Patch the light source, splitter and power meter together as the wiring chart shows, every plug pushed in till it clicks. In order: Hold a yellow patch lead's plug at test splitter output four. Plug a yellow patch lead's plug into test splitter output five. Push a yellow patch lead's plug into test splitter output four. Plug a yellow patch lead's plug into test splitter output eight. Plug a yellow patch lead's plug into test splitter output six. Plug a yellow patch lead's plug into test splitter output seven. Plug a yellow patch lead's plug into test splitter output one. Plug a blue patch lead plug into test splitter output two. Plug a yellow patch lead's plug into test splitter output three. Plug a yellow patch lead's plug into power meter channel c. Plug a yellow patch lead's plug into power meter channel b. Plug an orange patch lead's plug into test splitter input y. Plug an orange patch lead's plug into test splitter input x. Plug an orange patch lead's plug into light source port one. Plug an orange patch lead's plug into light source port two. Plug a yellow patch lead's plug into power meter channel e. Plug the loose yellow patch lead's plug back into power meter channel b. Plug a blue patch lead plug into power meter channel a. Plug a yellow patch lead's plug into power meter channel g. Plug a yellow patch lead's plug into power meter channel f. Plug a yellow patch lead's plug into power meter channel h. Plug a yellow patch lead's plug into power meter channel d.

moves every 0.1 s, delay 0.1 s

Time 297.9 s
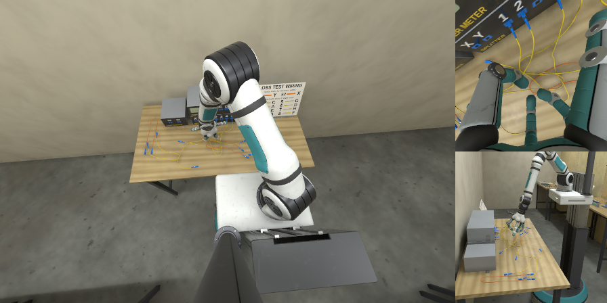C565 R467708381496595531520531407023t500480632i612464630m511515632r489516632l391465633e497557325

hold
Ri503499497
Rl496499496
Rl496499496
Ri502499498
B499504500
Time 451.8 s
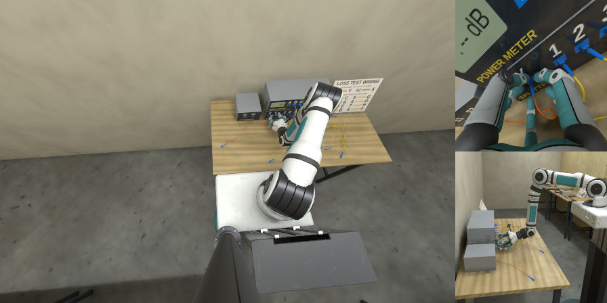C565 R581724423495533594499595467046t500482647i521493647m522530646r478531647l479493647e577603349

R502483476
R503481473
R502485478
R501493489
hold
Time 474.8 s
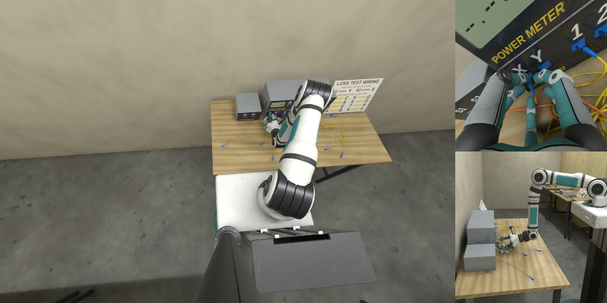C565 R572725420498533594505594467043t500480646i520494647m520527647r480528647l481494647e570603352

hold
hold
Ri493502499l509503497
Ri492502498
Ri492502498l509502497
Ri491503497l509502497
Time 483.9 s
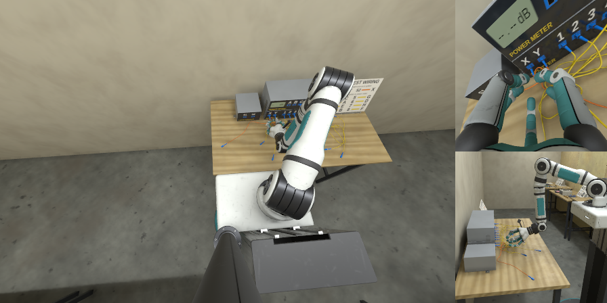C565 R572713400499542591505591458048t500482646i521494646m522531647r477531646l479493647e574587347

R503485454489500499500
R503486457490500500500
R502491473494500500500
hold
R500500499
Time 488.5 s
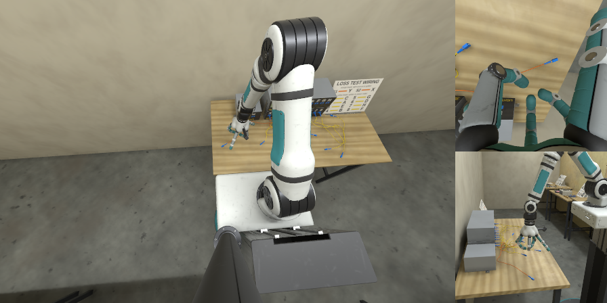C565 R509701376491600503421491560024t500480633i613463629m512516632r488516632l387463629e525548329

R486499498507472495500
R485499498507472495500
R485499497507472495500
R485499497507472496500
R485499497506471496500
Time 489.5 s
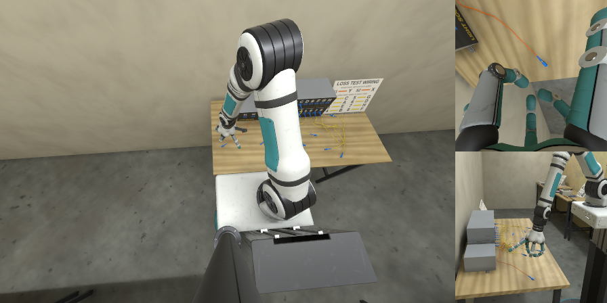C565 R492701375494598521411504455024t500480633i613463629m512516632r488516632l387463629e514547323

R488499498505480499500
R493499498503486500500
R495500498503489500500
R495500498502490500500
R495499499502490500500
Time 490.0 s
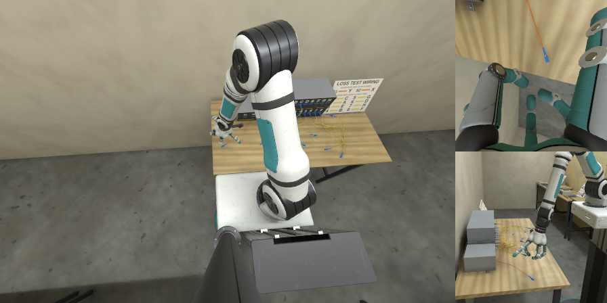C565 R485701374488596526432511427024t500480633i613463629m512516632r488516632l387463629e512547323

R493499499502487500500
R489499498503480500500
R485499497504473500500
R483499497505471500500
R482499498505471500500
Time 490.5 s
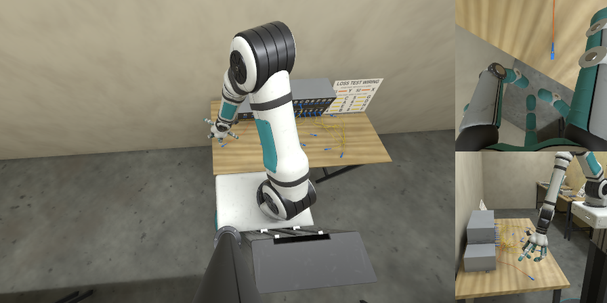C565 R479701374480594526460516410024t500480633i613463629m512516632r488516632l387463629e511548323

R482499498505470500500
R483499498505470501500
R483499498505471501500
R483499498506471501500
R482499498506471501500
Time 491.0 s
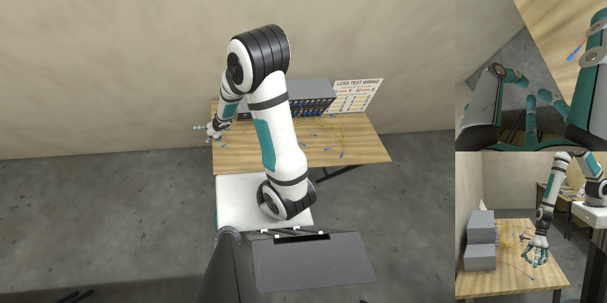C565 R467701373465592519519527405024t500480633i613463629m512516632r488516632l387463629e509550325

R485499498504475501500
R493499499502487501500
hold
R502498499500500501500
hold
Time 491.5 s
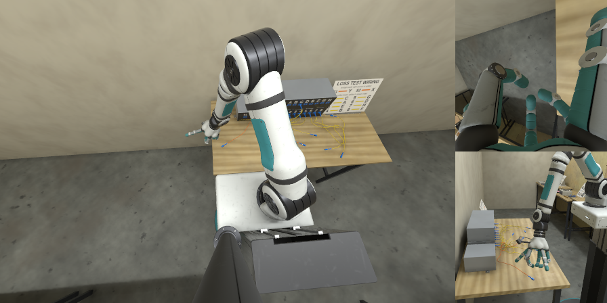C565 R462701372460591513544532416024t500480633i613463629m512516632r488516632l387463629e508552326

R501499499
hold
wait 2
R502499499
hold
hold
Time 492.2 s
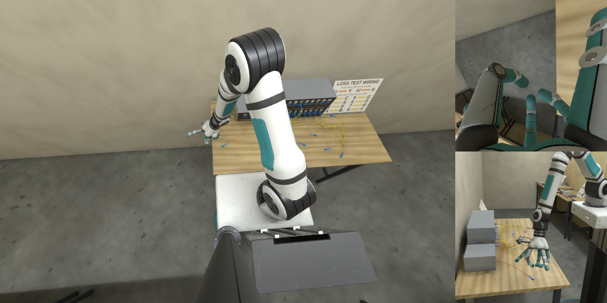C565 R462701372459591513544532416024t500480633i613463629m512516632r488516632l387463629e508552327

R493499499503488500500
R485499498505475500500
R483499498506470500500
R483499498506471500500
R483499498506471500500
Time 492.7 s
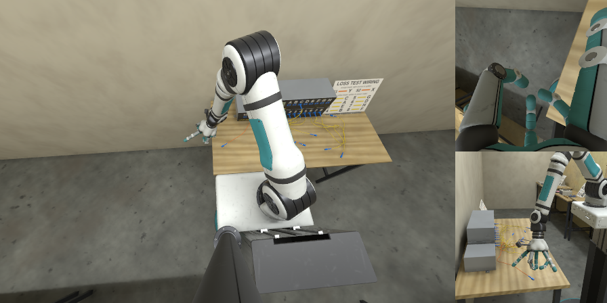C565 R456701372457590505570537439024t500480633i613463629m512516632r488516632l387463629e507554328

R483499498506471500500
R484499498506471499500
R483498499506471499500
R483499498506471499500
R484500498506471498500
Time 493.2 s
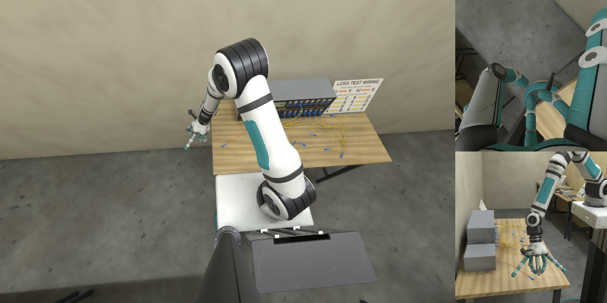C565 R446701371460591491591540490024t500480633i613463629m512516632r488516632l387463629e502558329

R484500498506471497500
R484501498507472497500
R481503498507473497500
R479507498506475497500
R477511497504483499500
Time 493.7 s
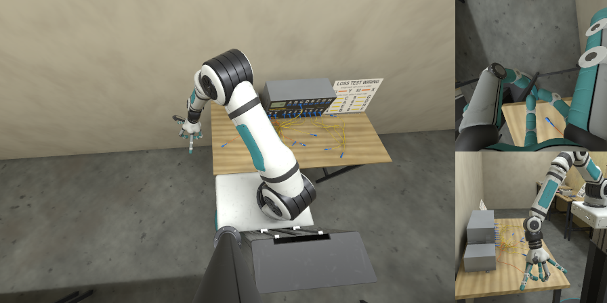C565 R436703370472595484584532543024t500480633i613463629m512516632r488516632l387463629e495564329

R478513497502492500500
R487508498
hold
hold
hold
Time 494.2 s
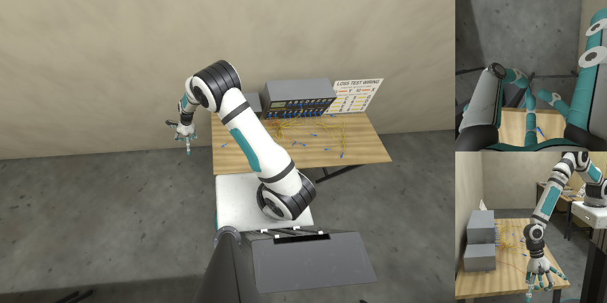C565 R429708369475595483579530553024t500480633i613463629m512516632r488516632l387463629e489570329

hold
hold
B500497500
B500488500
B500475500
B500462500
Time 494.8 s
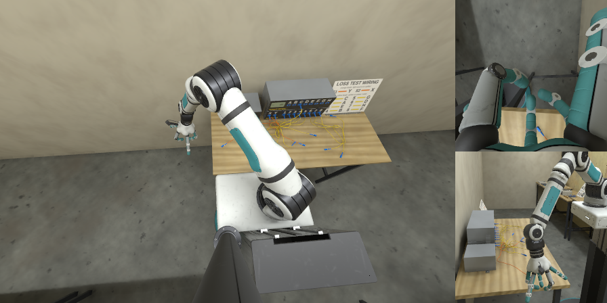C565 R430708370475595483579530553024t500480633i613463629m512516632r488516632l387463629e490570329

R504497499500500501500 B500452500
B500444500
B499439500
B499437501
B500438501
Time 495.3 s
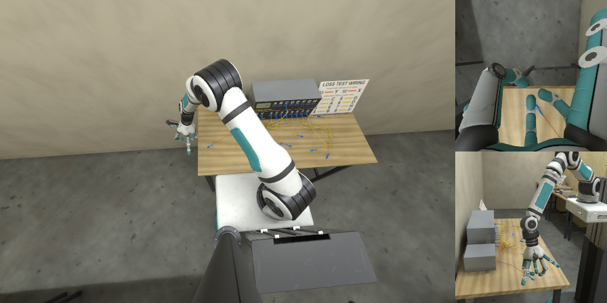C565 R430707369474595483579531553024t500480633i613463629m512516632r488516632l387463629e489570329

B500442500
B500449500
B500458500
B500470500
B500482500
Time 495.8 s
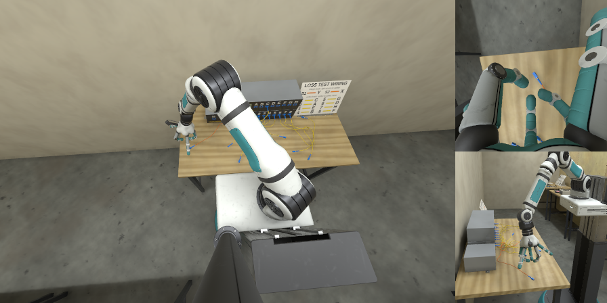C565 R428707369474595483579531553024t500480633i613463629m512516632r488516632l387463629e487570329

R499500499
hold
hold
hold
hold
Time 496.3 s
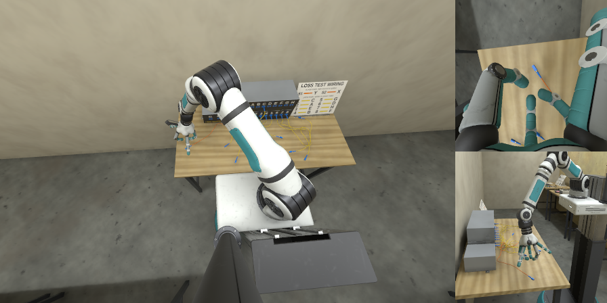C565 R429708369475595483579530553024t500480633i613463629m512516632r488516632l387463629e489570329

hold
hold
hold
R500516499
R500533499
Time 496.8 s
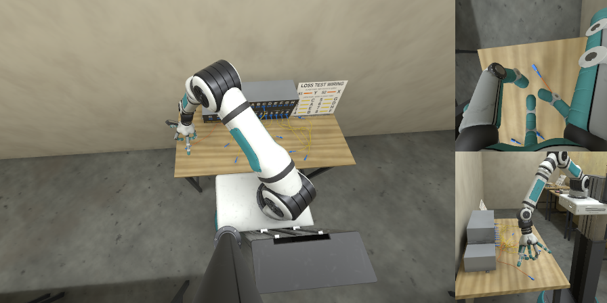C565 R429708369475595483579531553024t500480633i613463629m512516632r488516632l387463629e489570329

R500540499
R500536500
R500522499
hold
hold
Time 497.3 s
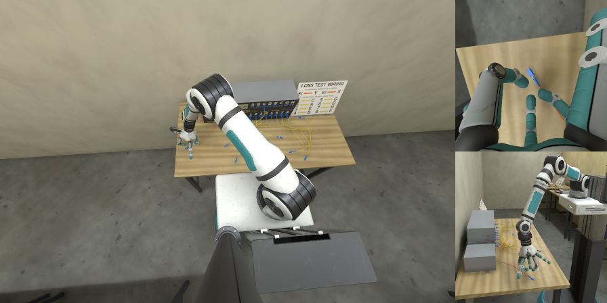C565 R429725369475595483579531553024t500480633i613463629m512516632r488516632l387463629e485583334

hold
R501508499
R501517499
R501521498
R500519499500499500500
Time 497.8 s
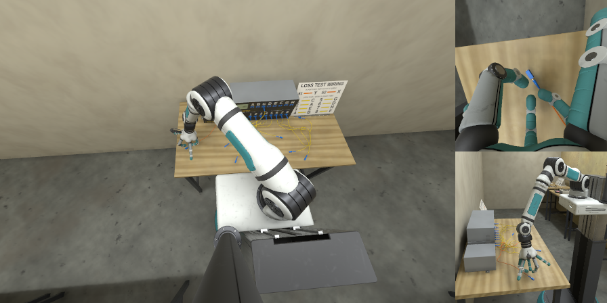C565 R428729369475595483579531553024t500480633i613463629m512516632r488516632l387463629e484586335

R501514499
R501509499
R501504499
hold
hold
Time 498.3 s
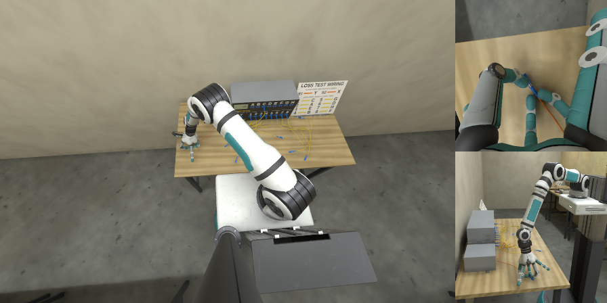C565 R428736369475595482579530554024t500480633i613463629m512516632r488516632l387463629e483592336

Rt500504500m498498501r502498501
Rt500505500m497497501r503497501
Rt500505500m497496500r503496500
Rt500501499m499499499r501499499
Rt500503498i497501503m498498498r502498498l502501502
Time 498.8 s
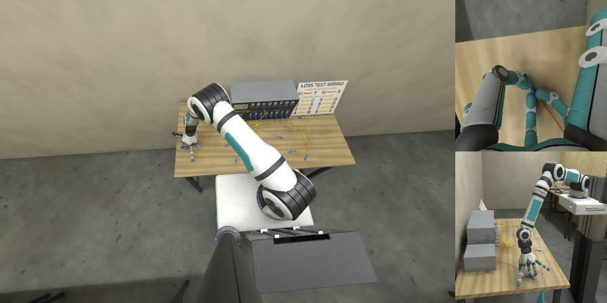C565 R428736369475595483579530554015t500485633i613463629m509513633r491512633l387463629e482593336

Rt500504497i494502505m498497498r503497498l506502505
Rt500504498i494502505l506502505
Ri494502505l506502505
Ri494502505l506502505
Rt500501500i494502505m497498499l506502505
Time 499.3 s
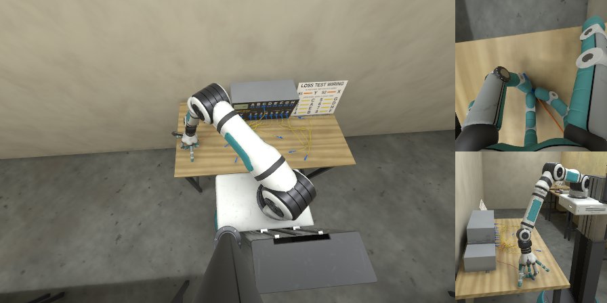C565 R428736369475595482579531554010t500488630i606465635m509511632r492510632l394466635e483593336

Ri494502504l506502504
Ri494502504r502498498l506502504
Rr502498499l505501503
R501497499i497501502m499500499r502499499l504501502
R501493499i499500500l501500501
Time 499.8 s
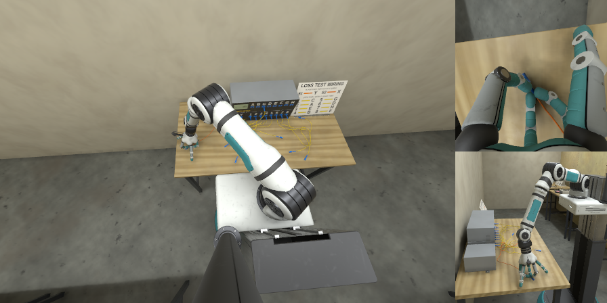C565 R428736369475595482579531554009t500488631i598468641m509510632r492510632l402468641e483593336

R501481499t500500501i501500499r501500499l499500499
R502465499i503499497m499500500r501500500l496499497
R501464499i505499497l495499497
R501481499t500499500i505498497l495498496
Ri505498497m499500500r501500500l495498497
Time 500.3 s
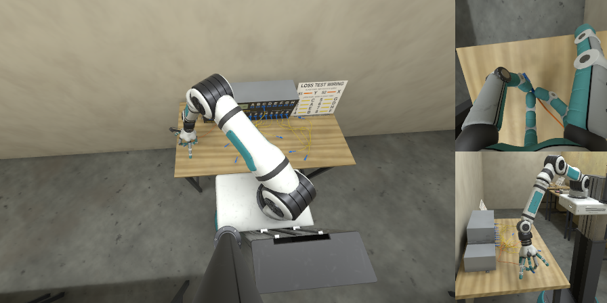C565 R428724369475595483579531554010t500489632i600467639m509510632r492510632l399467639e484583334

Rt500499501i505498497l496498497
Ri504499497m499501500r500501500l496499497
Rl495499496
Ri491503506l502501501
Ri489504507l503501502
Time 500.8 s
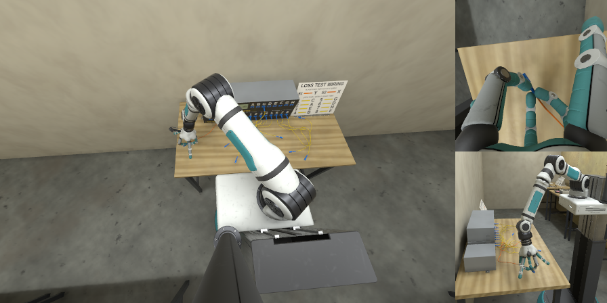C565 R428724369475595482579531554012t500487632i606466635m509511633r491511633l394466635e485582333

Ri487504508m500499499r501499499l513504509
Ri486505507l514504508
Ri486505507l514504508
Ri486505506m499500500r501500500l514505507
Ri485505505l514505506
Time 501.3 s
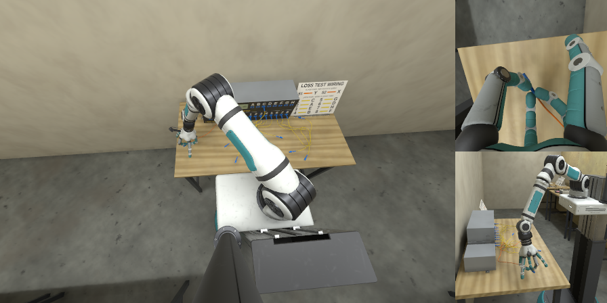C565 R428724369475595482579531554011t500487632i585473647m509511632r491511632l411471646e485582333

Ri485505504l515505505
Ri485505503l515505504
Ri485505503l515505504
hold
hold
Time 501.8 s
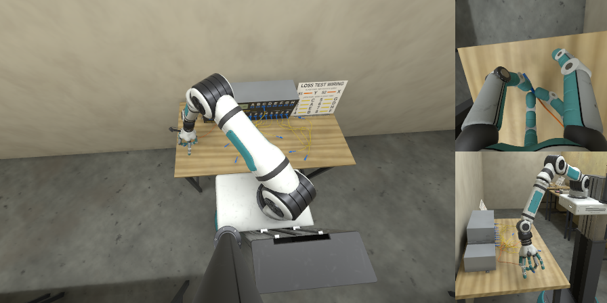C565 R428724369475595482579531554011t500487632i563480653m509511633r491511633l433478653e485582333

Ri504499498l494498497
Ri485505500l513504501
Rl515505501
Ri485504500l515505501
Ri485504498l515505500
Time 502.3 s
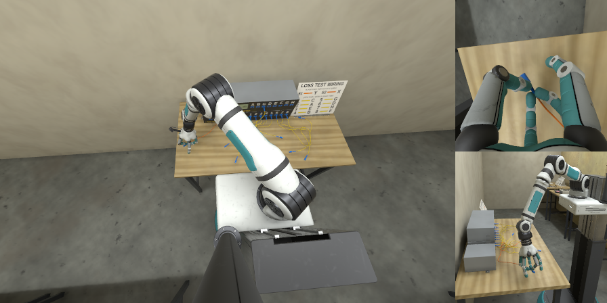C565 R428724369475595482579531554011t500488632i548485653m509511633r491511633l446483655e485582333

Ri485505498l515505499
Ri486505497l515505498
Ri488504497l515505497
hold
hold
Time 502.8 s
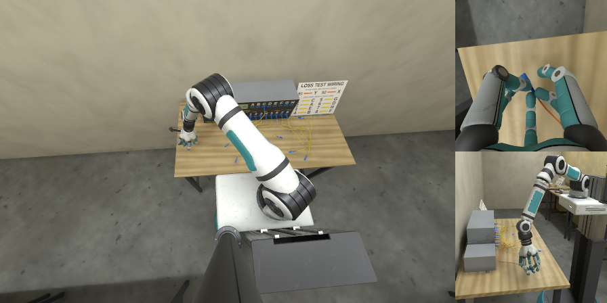C565 R428724369475595482579531554011t500488632i529491650m509511633r491511633l468490652e485582333

Ri491503498l514504495
Ri491503498l514504495
Ri491503498
hold
hold
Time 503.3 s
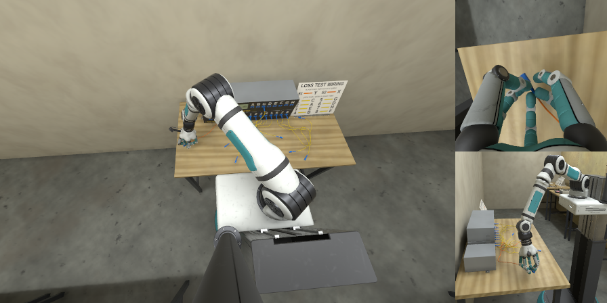C565 R428724369475595482579531554011t500488632i518494647m509511633r491511633l483494647e485582333

hold
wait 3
Rt500496508i494502500l506502500
hold
Rt500495508i494502499l506502499
Rt500493507i495501499l505502499
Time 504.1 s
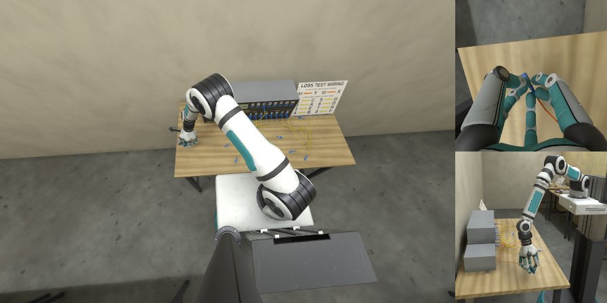C565 R428724369475595482579531554013t500484639i512496647m509511633r491511633l488496647e485582333

Rt500492507i496501499
Rt500490507i494502499l506502499
hold
hold
hold
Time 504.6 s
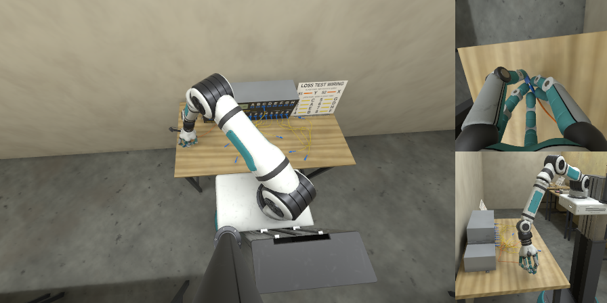C565 R428724369475595482579531554022t500472649i510498648m509511633r491511633l490498648e485582333

Rt500504497i492501495m504505499r496505499l508501495
Rm506510506r494510506
Rm506510506r493510506
hold
Rm503503504r497504504
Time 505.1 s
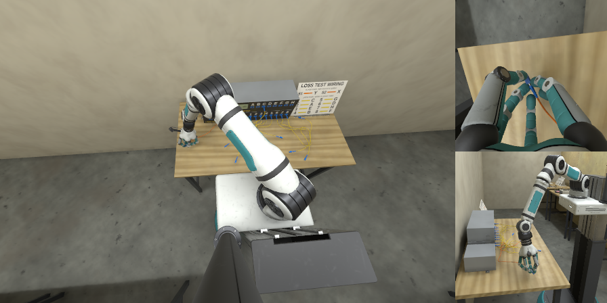C565 R428724369475595482579531554032t500475647i510498648m514519637r486519637l491498647e485582333

hold
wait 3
Rt500508500r501499500
hold
hold
Rt500506499
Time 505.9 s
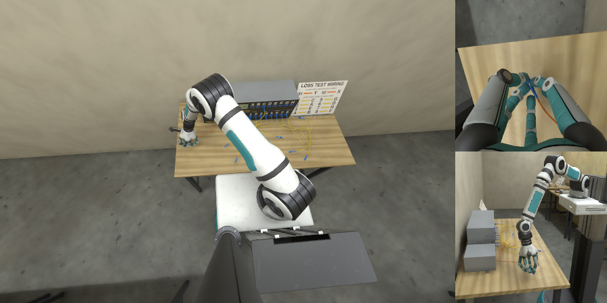C565 R428724369475595482579531554034t500481647i510499648m517522641r483523641l491498647e485582333

Rt500507498
Rt500508497
hold
hold
hold
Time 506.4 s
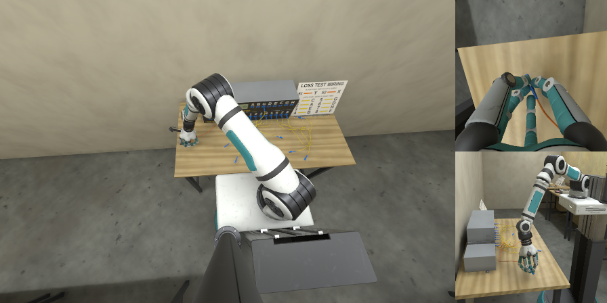C565 R428724369475595482579531554030t500486646i510500647m517522641r484522641l490500647e485582333

R506494504501506500500
R511489508503513500500
R514487511504520499500
R515488512505526499500
R516491513505529500500
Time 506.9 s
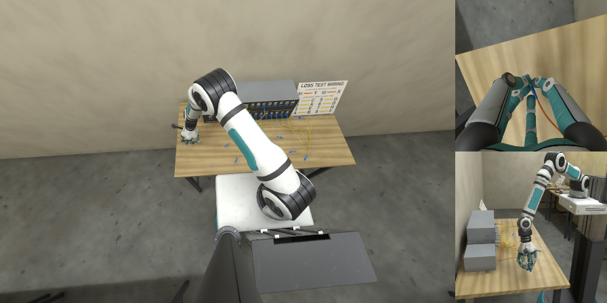C565 R432721373473596490587528540030t500487646i510500647m517522641r484522641l490500647e487577333

R516493513505529500500
R517495513506529501500
R517497514506529502500
R518499514506529503500
R517499514506529504500
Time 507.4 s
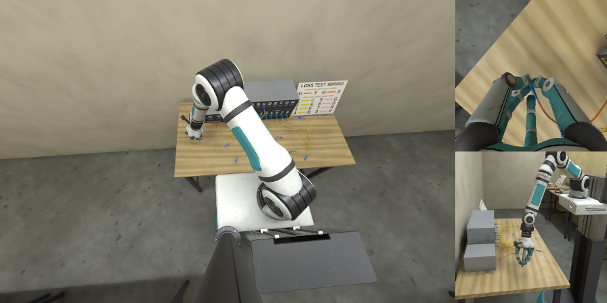C565 R440718381473595515595528491030t500487646i510500647m517522641r484522641l490500647e490570331

R518499514507528505500
R519500514507528505500
R519501514507528507500
R519501514508528508500
R519500515509527509500
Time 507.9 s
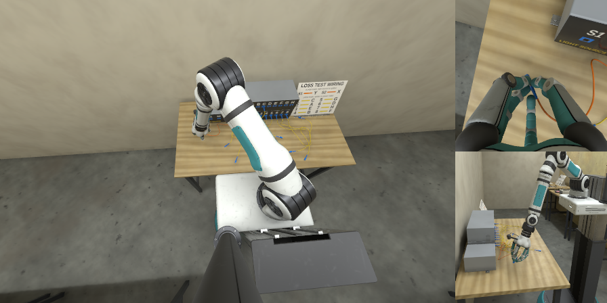C565 R449718391479590539575540447030t500487646i510500647m517522641r484522641l490500647e491570331

R519500514509527510500
R518502515509526511500
R517504515510525512500
R517507515511525513500
R517510514511523513500
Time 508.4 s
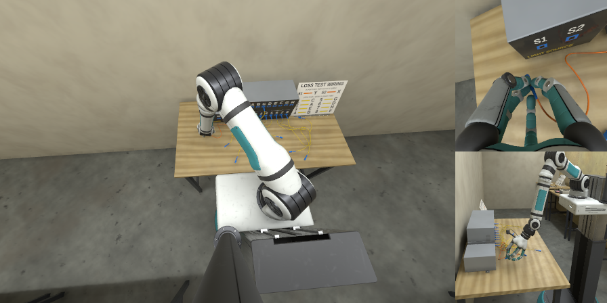C565 R459718400488578561532562428030t500487646i510500647m517522641r484522641l490500647e490574333

R515511513509517510500
R513511511505511505500
R508506506502505502500
R503501501
hold
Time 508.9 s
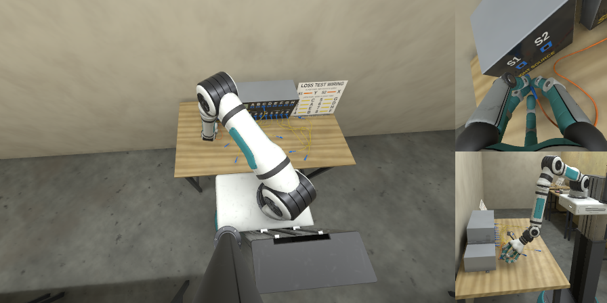C565 R466724407496568573503573432030t500487646i510500647m517522641r484522641l490500647e488584337

hold
R501500504501500500500
R500500508502500500500
R500499510502500500500
R500499510
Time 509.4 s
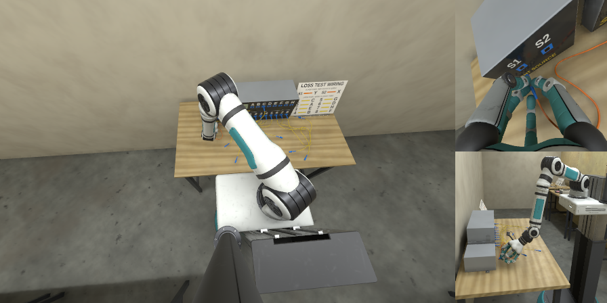C565 R466724409496567574503574433030t500487646i510500647m517522641r484522641l490500647e488585337

R500499507501500500500
R500499505
R501499504
R501499503501500500500
R501499502507500501500
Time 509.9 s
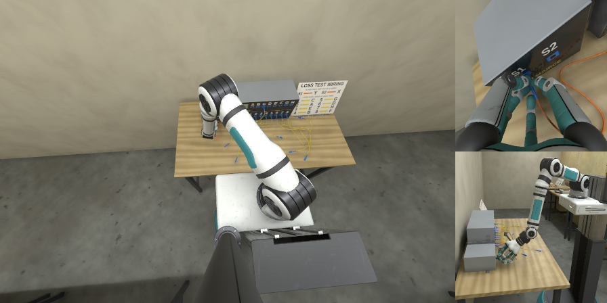C565 R465724413496566575503575434030t500487646i510500647m517522641r484522641l491500647e489587339

R501500502514500501500
R500500501517500501500
R500500502518500501500
R501500502518500501500
R501499502517500502500t500492502
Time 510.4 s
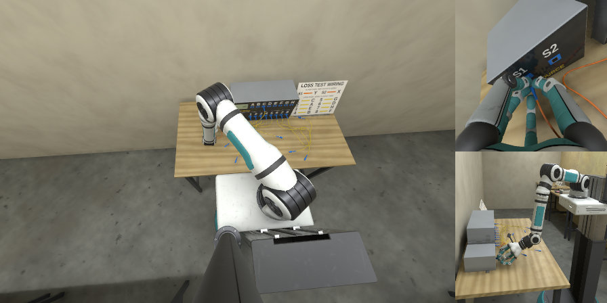C565 R465724414495547588502588453029t500489645i510502647m517522641r484522641l491502646e485596339

R500498502511500501500t500487503
R500498502t500490503
Rt500499500
Rt500505499
Rt500509500m496495501r504495501
